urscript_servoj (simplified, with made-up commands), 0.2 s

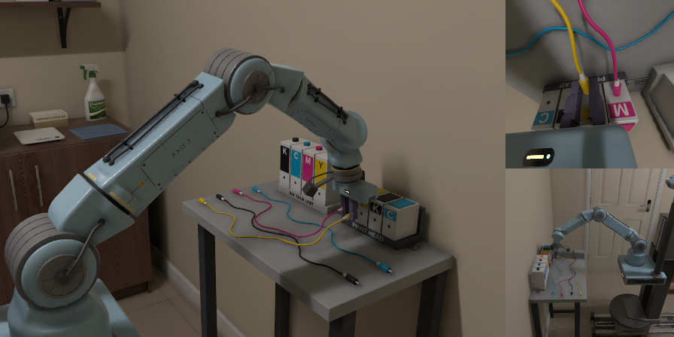R joints 0 49 8 74 -25 57 -4, 711 43 61, 15 -1 -99, 1 100 -1, 11. Torso joints 485. Camera -62 -721 525, 53 79 -32, 83 -55 0
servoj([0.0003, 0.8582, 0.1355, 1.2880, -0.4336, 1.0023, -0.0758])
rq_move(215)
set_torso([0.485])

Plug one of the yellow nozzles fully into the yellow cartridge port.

servoj([0.0002, 0.8563, 0.1355, 1.2924, -0.4333, 0.9968, -0.0734])
rq_move(254)
